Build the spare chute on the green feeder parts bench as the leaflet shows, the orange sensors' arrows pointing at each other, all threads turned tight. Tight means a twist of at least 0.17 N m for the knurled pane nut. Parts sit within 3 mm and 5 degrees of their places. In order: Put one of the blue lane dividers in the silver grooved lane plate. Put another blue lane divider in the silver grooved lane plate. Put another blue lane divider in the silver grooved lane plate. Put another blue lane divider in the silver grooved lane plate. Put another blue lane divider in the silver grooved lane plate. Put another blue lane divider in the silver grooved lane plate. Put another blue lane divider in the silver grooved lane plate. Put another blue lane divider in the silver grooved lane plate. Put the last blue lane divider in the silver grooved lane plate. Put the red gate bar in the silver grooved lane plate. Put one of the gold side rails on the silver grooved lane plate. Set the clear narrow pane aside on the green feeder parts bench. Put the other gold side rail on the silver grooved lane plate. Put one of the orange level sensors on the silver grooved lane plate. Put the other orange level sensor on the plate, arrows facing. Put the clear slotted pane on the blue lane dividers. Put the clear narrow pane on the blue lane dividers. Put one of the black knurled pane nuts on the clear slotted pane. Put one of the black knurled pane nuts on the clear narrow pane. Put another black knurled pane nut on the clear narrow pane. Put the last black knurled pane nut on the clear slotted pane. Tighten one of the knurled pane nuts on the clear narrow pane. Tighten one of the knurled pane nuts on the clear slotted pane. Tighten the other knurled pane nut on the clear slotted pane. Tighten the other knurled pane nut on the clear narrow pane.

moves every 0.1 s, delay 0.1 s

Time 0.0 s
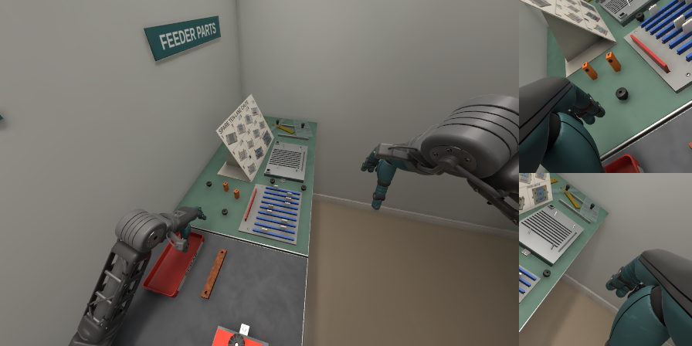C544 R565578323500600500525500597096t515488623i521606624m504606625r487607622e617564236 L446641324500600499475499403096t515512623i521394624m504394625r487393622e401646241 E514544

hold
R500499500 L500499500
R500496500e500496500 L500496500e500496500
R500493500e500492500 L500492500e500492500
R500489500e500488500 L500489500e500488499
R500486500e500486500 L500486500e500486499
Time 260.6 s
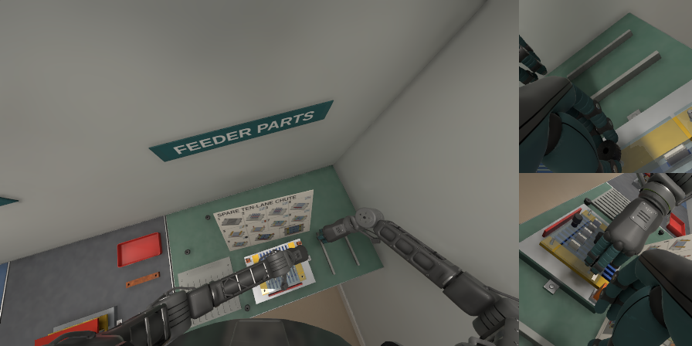C569 R577708260500600500407500463028t515525624i524568625m507569625r490540566e631607208 L545724236500600499404500472016t515468624i524437625m506437625r490457556e442643206 E500569

L500500503
hold
hold
Lt503488497m500507497
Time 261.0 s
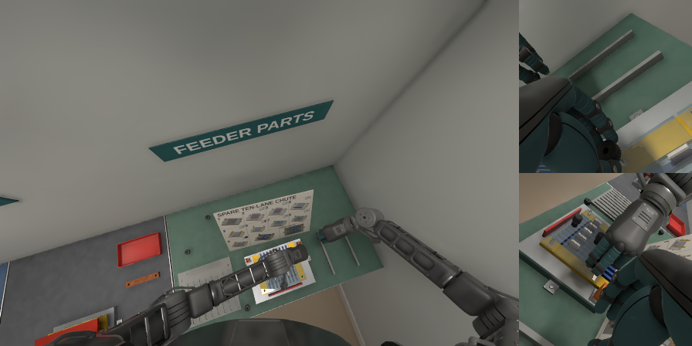C569 R577708260500600500407500463028t515525624i524568625m507569625r490540566e631607208 L545724237501600500404501472016t515468624i524437625m506437625r490457556e441643206 E500569

hold
hold
L500501500
L500502500500500501500
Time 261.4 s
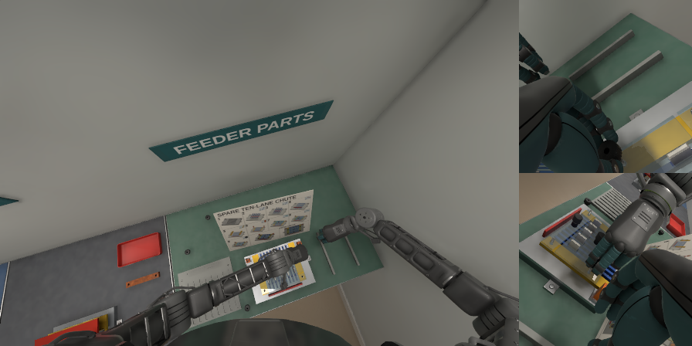C569 R577708260500600500407500463028t515525624i524568625m507569625r490540566e631607208 L545725237501600500404501472016t517469624i524437625m506438625r490457556e442643206 E500569

L500502500
L501502500t500487496m499505498
L500503500
L500504501
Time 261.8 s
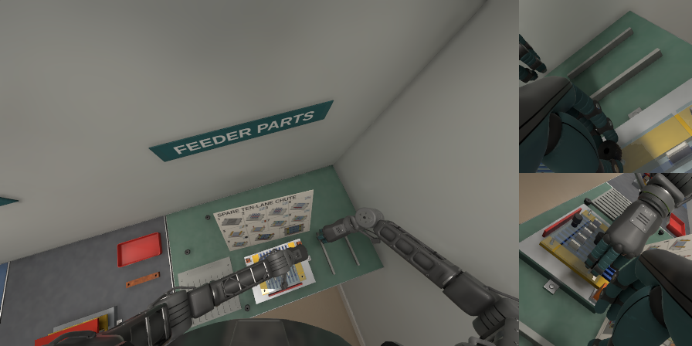C569 R577708260500600500407500463028t515525624i524568625m507569625r490540566e631607208 L545726237500600500404500472016t516469624i524437625m506438625r490457556e442643206 E500569

L500506501
L500508500
hold
L500502500
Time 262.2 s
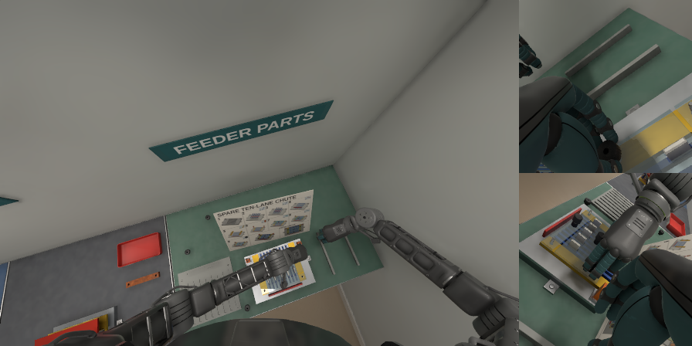C569 R577708260500600500407500463028t515525624i524568625m507569625r490540566e631607208 L545728237500600500404500472016t515469624i524438625m505438625r490457556e443642207 E500569

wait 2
Lt501490497i499505498m500504498
Lt500497499i500502499m500501499
Lt500501500i500499500m500499500
Lt500503500i500497500m500497500
Lt500505500i500495500m500495500
Lt500506500i500493500m500492500r500502504
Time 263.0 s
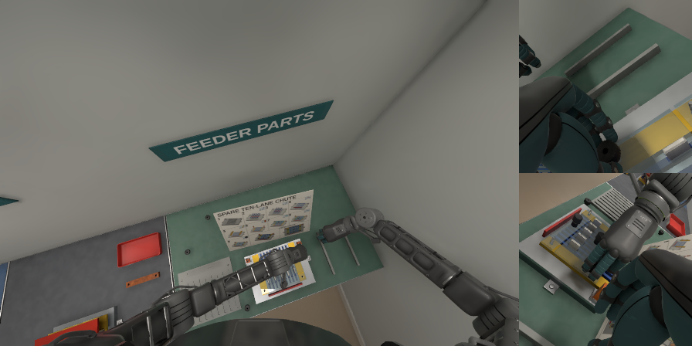C569 R577708260500600500407500463028t515525624i524568625m507569625r490540566e631607208 L545728237500600500404500472023t515472624i524434625m505435624r490457556e443642207 E500569

Lm501495501r500503506
Li500498500r500502506
Lr500500506
hold
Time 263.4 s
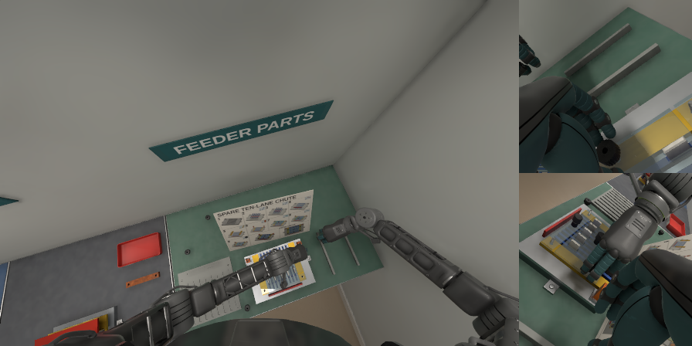C569 R577708260500600500407500463028t515525624i524568625m507569625r490540566e631607208 L545728237500600500404500472032t515477624i524430625m506430625r490460563e443642207 E500569

hold
L500488500t500502500i499498500m500498500r500500501
L498477498500501500500
L487477488500507500500
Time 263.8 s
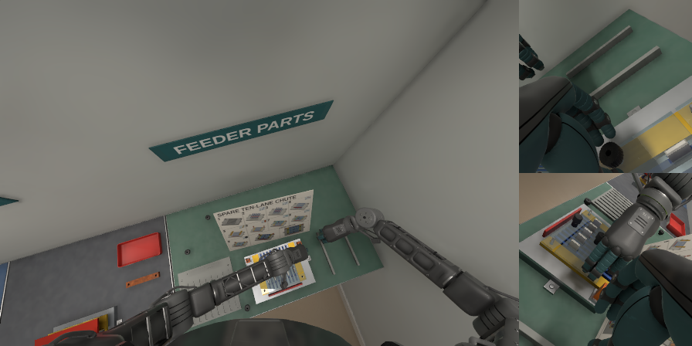C569 R577708260500600500407500463028t515525624i524568625m507569625r490540566e631607208 L545724237500600500404500472035t515478624i523428625m506428625r490460566e441643206 E500569

L476486477500513500500
L469494471500516500500
L468498469500518500500
L468500469500518500500
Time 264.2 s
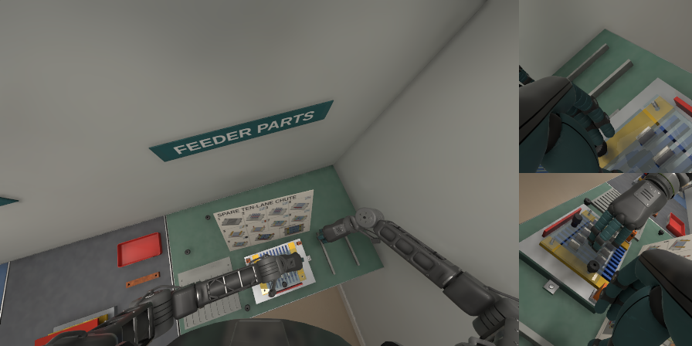C569 R577708259500600500407500463028t515525624i524568625m507569625r490540566e631607208 L534720226500600501400500493036t515479624i523428625m506428625r490460566e426641208 E500569

L467501469499518501500
L467501469499518501500
L467501469499518500500
L467500469500518500500
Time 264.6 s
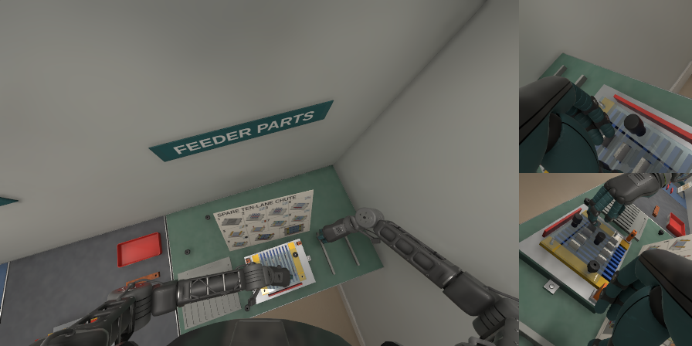C569 R577708260500600500407500463028t515525624i524568625m507569625r490540566e631607208 L520720213500600501402500519036t515479624i523428625m506428625r490460566e413638213 E500569

L467500469500518500500
L468500469499518500500e480489516
L468500470499518501500
L468500470499518501500
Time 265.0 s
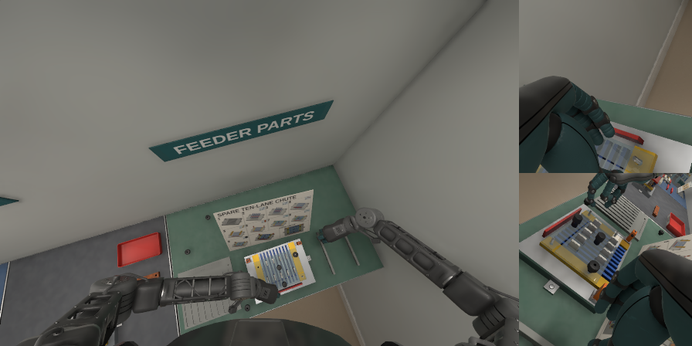C569 R577708260500600500407500463028t515525624i524568625m507569625r490540566e631607208 L506720201500600501410500544036t515479624i523428625m506428625r490460566e404633219 E500569

L468501468499518500500
L468506470500517500500
L472512474500516500500
L482520483500510501500
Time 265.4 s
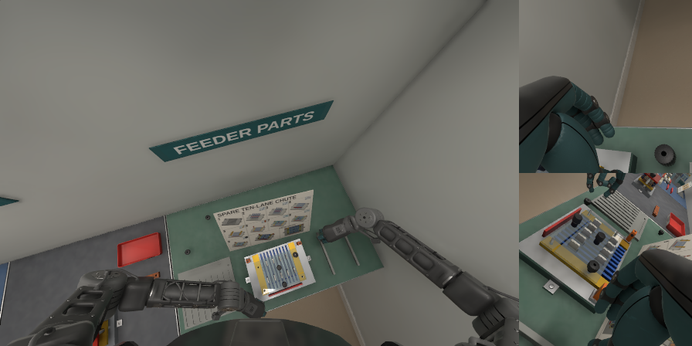C569 R577708259500600500407500463028t515525624i524568625m507569625r490540566e631607208 L493722188500600501424500565036t515479624i523428625m506428625r490460566e399630221 E500569

L492524493500505501500
L498517497
hold
hold
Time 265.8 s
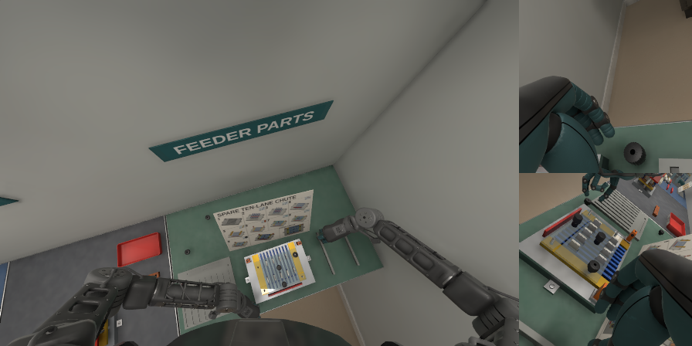C569 R577708260500600500407500463028t515525624i524568625m507569625r490540566e631607208 L491729186500600501427499568036t515479624i523428625m506428625r490460566e402632222 E500569

hold
L497505495
L494510490499500499500
L494513489
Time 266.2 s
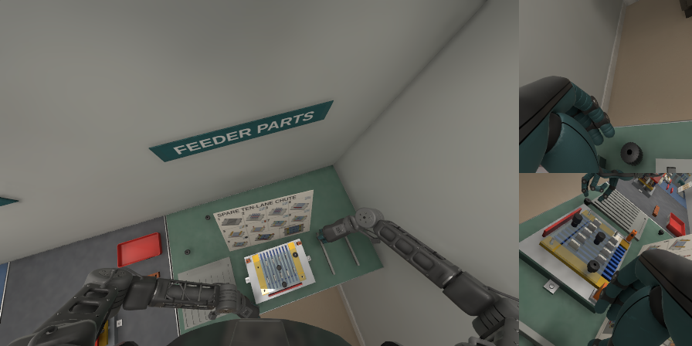C569 R577708259500600500407500463028t515525624i524568625m507569625r490540566e631607208 L489732183500600500427500568036t515479624i523428625m506428625r490460566e402632221 E500569

L497514494
L499514497
L500513499
L500508500
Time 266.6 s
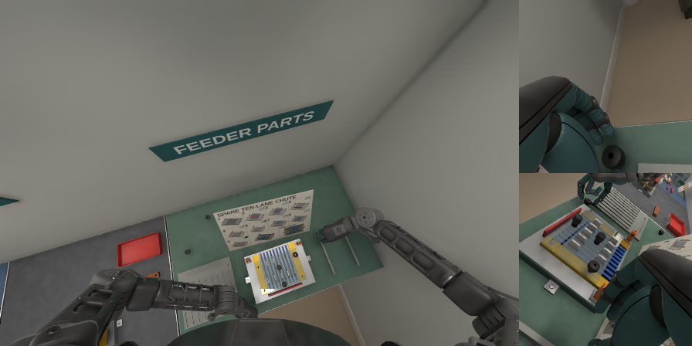C569 R577708260500600500407500463028t515525624i524568625m507569625r490540566e631607208 L489737182500600500427501568036t515479624i523428625m506428625r490460566e405633221 E500569

hold
L500500500
hold
Lt500494500i500505500m500506500
Lt500488500i500511500m500512500
Lt500489500i500511500m500512500
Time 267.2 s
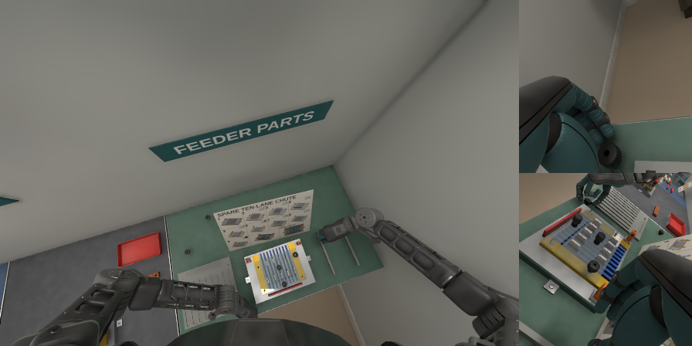C569 R577708260500600500407500463028t515525624i524568625m507569625r490540566e631607208 L489737182500600500427501568029t515475624i523431625m506431625r490460566e405633221 E500569

Lt500496500i500504500m500506500
Lt500500499m500502499
Lt501494498i500501499m500503498
Lt501488496i499505498m499506497r500500497
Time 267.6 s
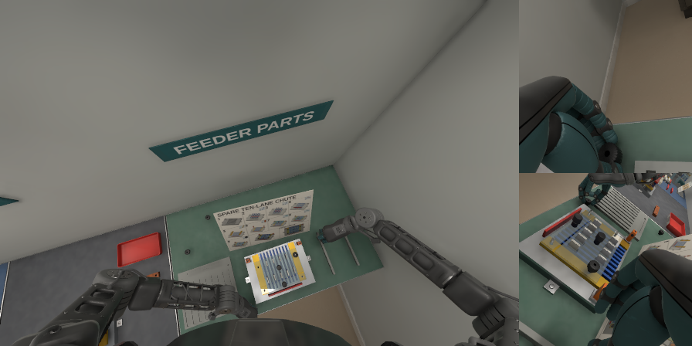C569 R577708260500600500407500463028t515525624i524568625m507569625r490540566e631607208 L489737182500600500427500568018t515471624i523437625m507438626r490460566e405633221 E500569

Lt501485496i499506498m499507497
L500498500r500500497
L500490500t500487497r500500497
L500480500m500507497
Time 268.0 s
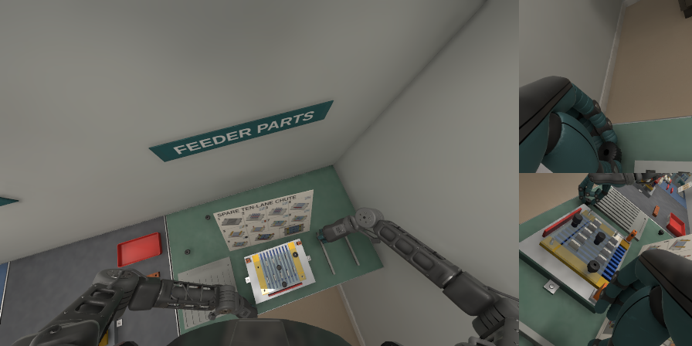C569 R577708260500600500407500463028t515525624i524568625m507569625r490540566e631607208 L489737182500600500427501568016t516469624i523438625m506438625r490460562e404633221 E500569

L500468499r500500497
L500461499
L500462500r500499497
L500468500
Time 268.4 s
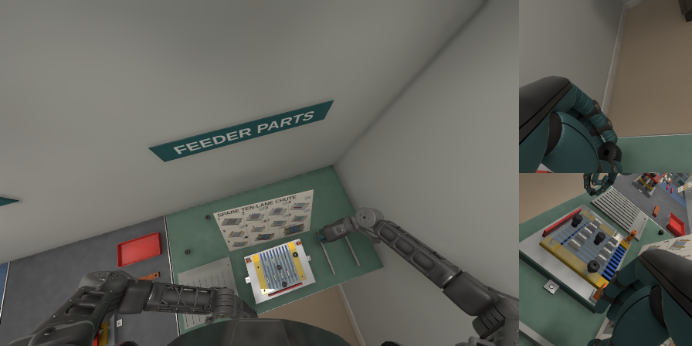C569 R577708260500600500407500463028t515525624i524568625m507569625r490540566e631607208 L489723182501600500427501568016t515469624i523438625m506438625r490460559e397629220 E500569

L500481500
L500493500r500499499
hold
hold
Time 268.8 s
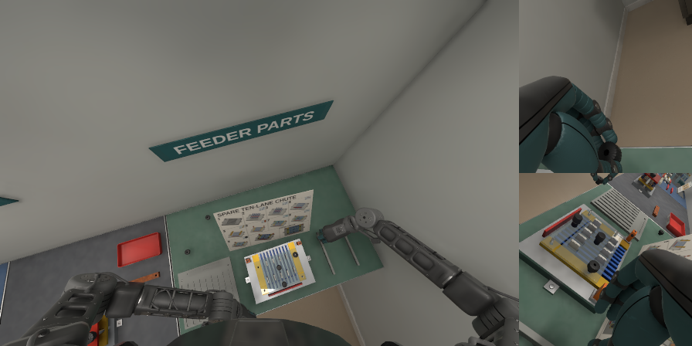C569 R577708260500600500407500463028t515525624i524568625m507569625r490540566e631607208 L489716182500600500427500568016t515469624i523438625m506438625r490458557e395628219 E500569

L510500505500495500500
L522500511500490500500
L532500515500485500500r500499499
L537500518500483500500
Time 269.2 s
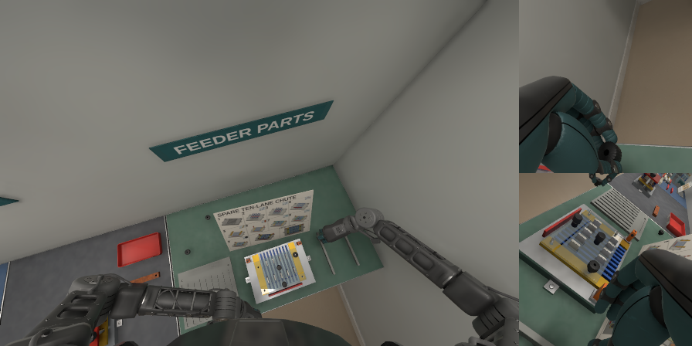C569 R577708260500600500407500463028t515525624i524568625m507569625r490540566e631607208 L497716186500600500419500559016t515469624i523438625m506438625r490457556e398630217 E500569

L539500519500481500500
L540500520501481500500
L539500520501481500500
L539500520500481500500
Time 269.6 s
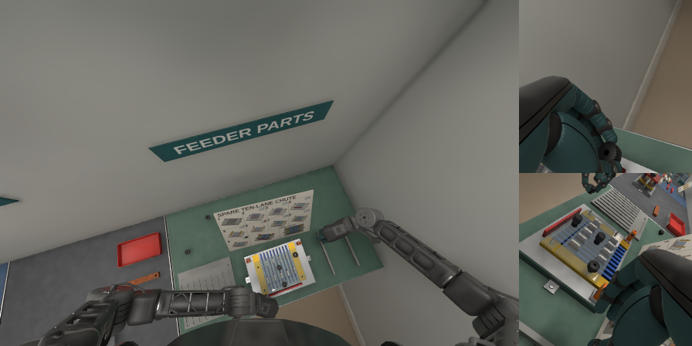C569 R577708259500600500407500463028t515525624i524568625m507569625r490540566e631607208 L513716194500600500406500535016t515469624i523438625m506438625r490457556e407636209 E500569

L540500520500481500500
L540500519501482500500
L540500519501482500500
L539500520501481500500
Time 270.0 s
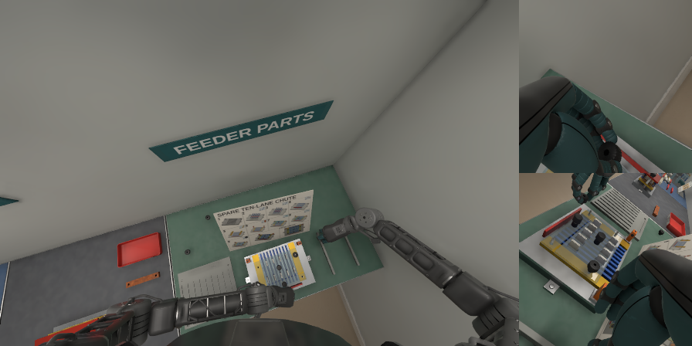C569 R577708260500600500407500463028t515525624i524568625m507569625r490540566e631607208 L530717203499600500400499508016t515469624i523438625m506438625r490457556e421640200 E500569

L539500520500481500500
L539500519500482499500
L538503519501482499500
L535508517501483500500
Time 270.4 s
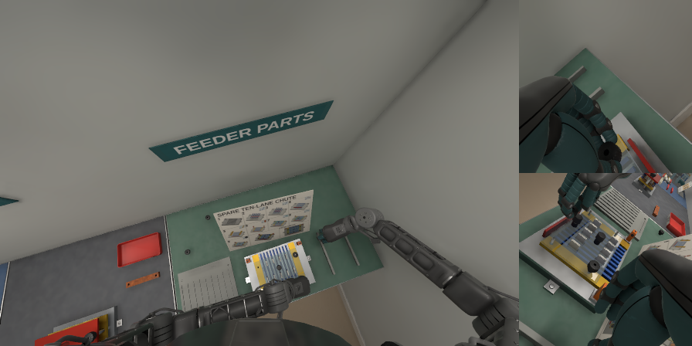C569 R577708260500600500407500463028t515525624i524568625m507569625r490540566e631607208 L546717211500600500402500481016t515469624i523438625m506438625r490457556e437641192 E500569

L524516511501489500500
L511521506501495500500
L501516502
L500506500
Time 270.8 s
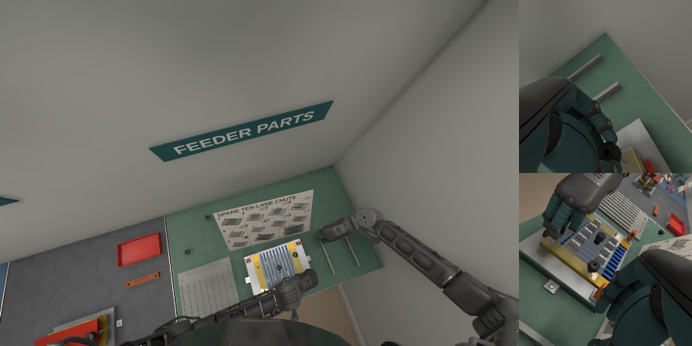C569 R577708260500600500407500463028t515525624i524568625m507569625r490540566e631607208 L552724214499600500404499471016t515469624i523438625m506438625r490457556e448640190 E500569

Lt499488496
hold
hold
L500500501500500499500
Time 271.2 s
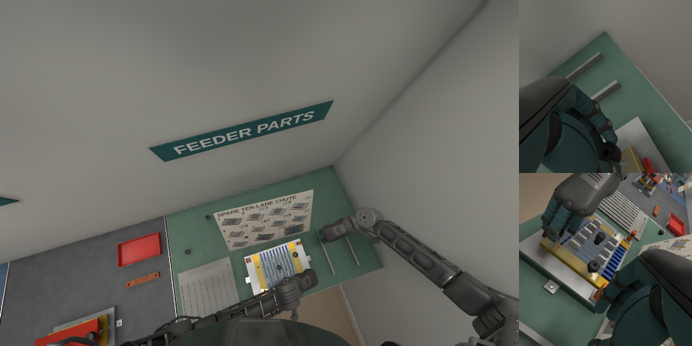C569 R577708260500600500407500463028t515525624i524568625m507569625r490540566e631607208 L552724214500600500404500471016t514469624i523438625m506438625r490457556e448640190 E500569

L501501501
L501502501
L501503500
L500504500
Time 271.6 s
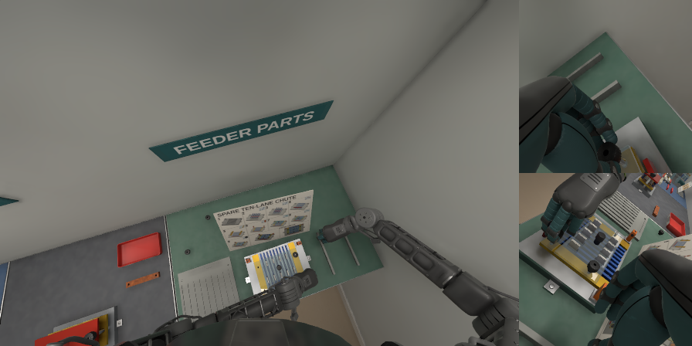C569 R577708260500600500407500463028t515525624i524568625m507569625r490540566e631607208 L553725214500600500404501471016t514469624i523438625m506438625r490457556e448640190 E500569

L500504500
L500506501
L500508501
hold
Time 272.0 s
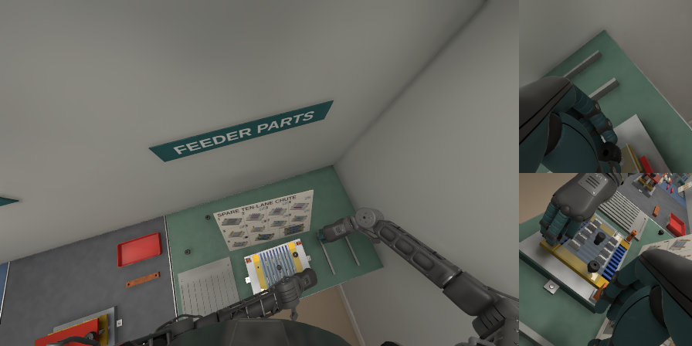C569 R577708259500600500407500463028t515525624i524568625m507569625r490540566e631607208 L553728214501600500404501471016t514470624i523439624m506439625r490457556e449640191 E500569

L500502501t501487496m500506498
hold
hold
L500500500
hold
hold
hold
L500500500
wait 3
Lt502488497
Lt501494498i500502499m500503499
Lt500501500i500499500m500499500
Lt500502500i500498500m500498500
Lt500504500i500496500m500496500
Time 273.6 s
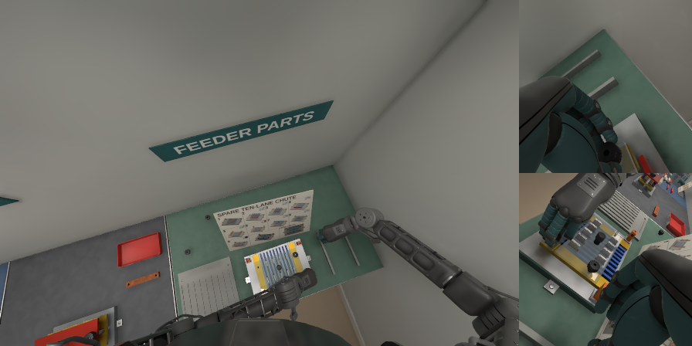C569 R577708260500600500407500463028t515525624i524568625m507569625r490540566e631607208 L553727214500600500404501471019t514471624i524437625m506437625r490457556e449640191 E500569

Lt500506500i500493500m500492500r500501503
Lr500501505
Li500497501m500496500r500501505
Li500499501r500501505
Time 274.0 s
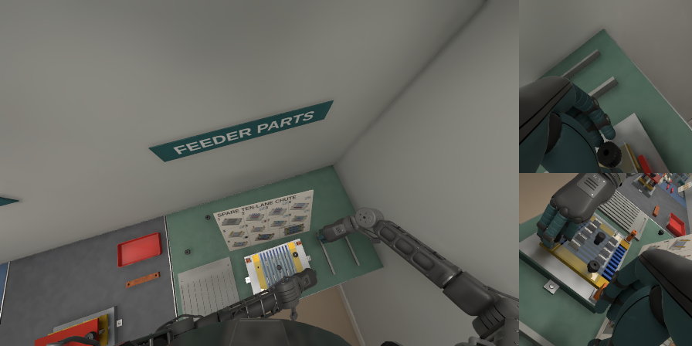C569 R577708260500600500407500463028t515525624i524568625m507569625r490540566e631607208 L553727214500600500404500471032t514477624i524430625m506429625r490458560e449640191 E500569

Lr500501505
Lr500501504
hold
hold
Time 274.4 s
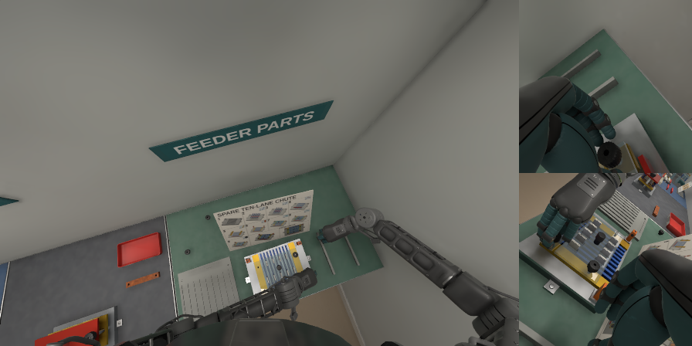C569 R577708260500600500407500463028t515525624i524568625m507569625r490540566e631607208 L553727214500600500404501471033t514477624i524430626m506429625r490459565e449640191 E500569

L499488501t501501501i500498500m500498500
L496478502500498500500
L479479504500493500500m500499500
L461488506500488500500
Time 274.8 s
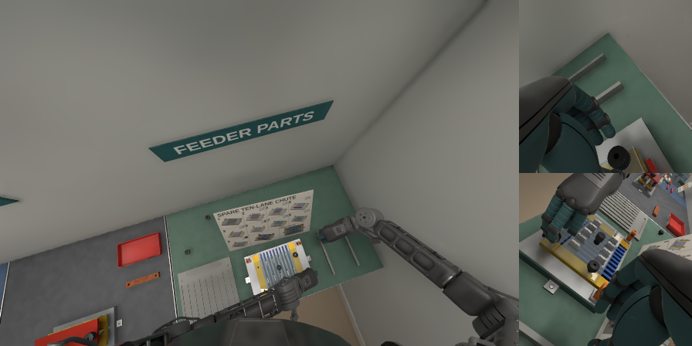C569 R577708260500600500407500463028t515525624i524568625m507569625r490540566e631607208 L550721215501600500406501467035t515478625i524428626m506427625r490459565e444640187 E500569

L449496508500485500500
L448499509501484500500
L447500509501483500500
L447500509500483500500
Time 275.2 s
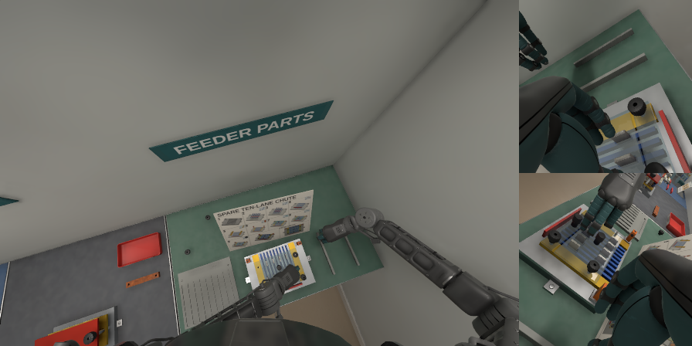C569 R577708260500600500407500463028t515525624i524568625m507569625r490540566e631607208 L528720219501600501416501447035t515478625i524428626m506428625r490459565e430635175 E500569

L447500509500483500500
L448500510500483500500
L447500509500483501500
L447500510501483501500e483481478
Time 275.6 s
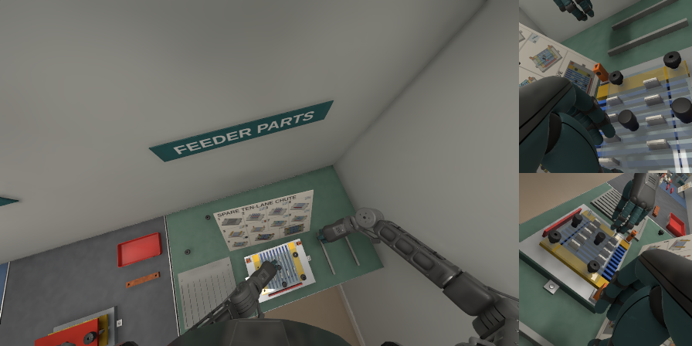C569 R577708260500600500407500463028t515525624i524568625m507569625r490540566e631607208 L506720223501600500431500427035t515478625i524428626m506428625r490459565e420628165 E500569

L447500509501484500500e486481480
L447500509500484500500e490481480
L448500509500483500500e494481480
L448500510500483500500
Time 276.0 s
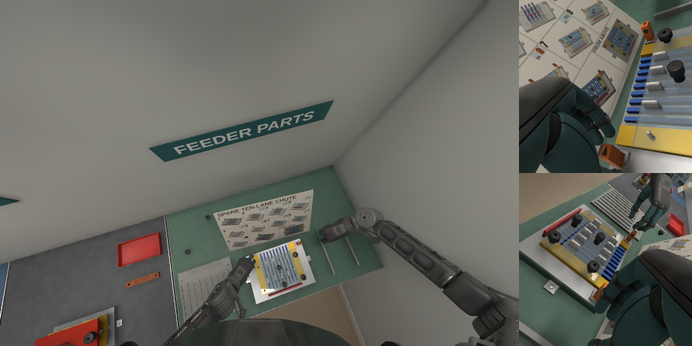C569 R577708260500600500407500463028t515525624i524568625m507569625r490540566e631607208 L481720227501600500453501412035t515478625i524428626m506428625r490459565e415620157 E500569

L447500510500483501500
L447500510500483501500
L448500509500483500500
L448500509501483500500
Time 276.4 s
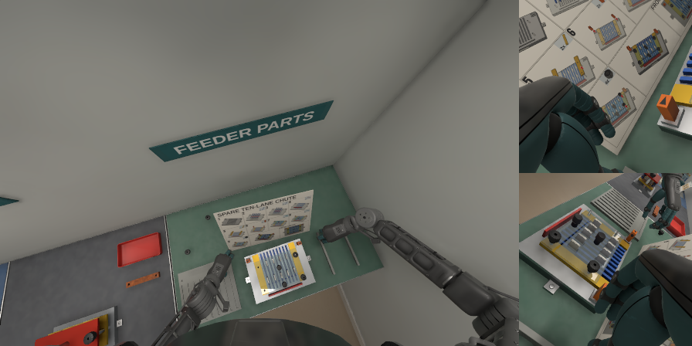C569 R577708259500600500407500463028t515525624i524568625m507569625r490540566e631607208 L462720231501600500473500404035t515478625i524428626m506428625r490459565e414614151 E500569

L447500509500483500500
L448500509500483500500
L446500511500483501500
L448500509500483501500e496497499
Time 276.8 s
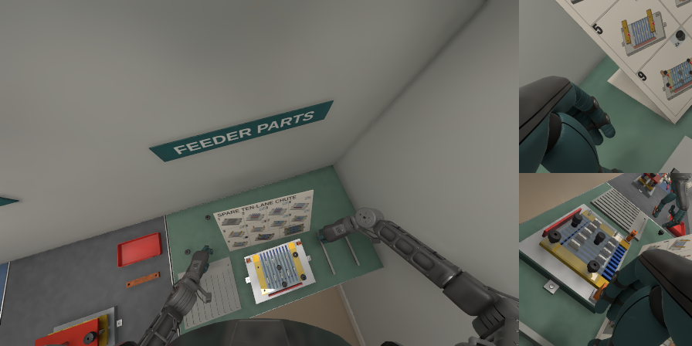C569 R577708260500600500407500463028t515525624i524568625m507569625r490540566e631607208 L439720234501600500497500400035t515478625i524428626m506428625r490459565e414611148 E500569

L447500509500484500500e493498501
L447501510500484500500e494500503
L451505509500484500500e497504505
L457511509500486501500
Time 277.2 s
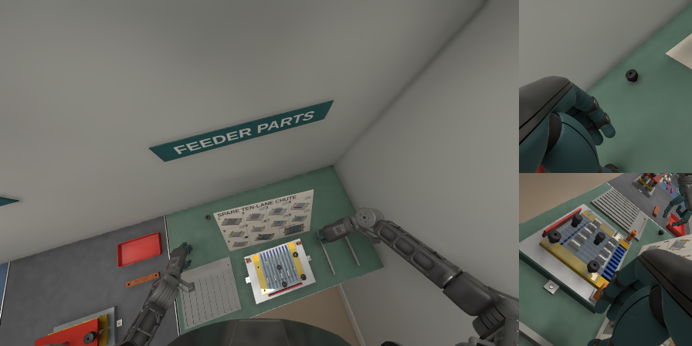C569 R577708260500600500407500463028t515525624i524568625m507569625r490540566e631607208 L418721238501600500521500402035t515478625i524428626m506428625r490459565e411611150 E500569

L471519505500491501500
L486523503500496500500
L497517501
L500507500
